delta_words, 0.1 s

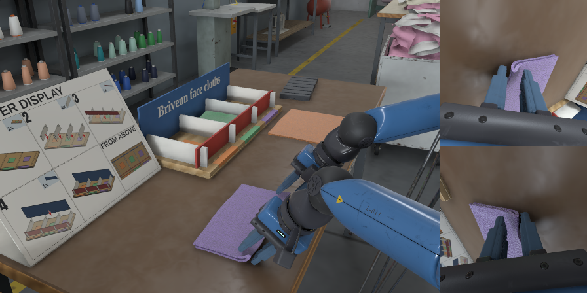R 153 503 779, -57 80 19, 72 60 -35, 23. L 57 503 582, -50 80 33, -72 -60 35, 23. Base. Camera 527, 0 44 90, 100 1 0

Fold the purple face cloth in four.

R right 9 up 15 near 4 tipnear 3 cw 1 tipright 6 open 1 L right 7 up 13 near 5 tipnear 3 ccw 1 tipright 5 open 1 B500500500
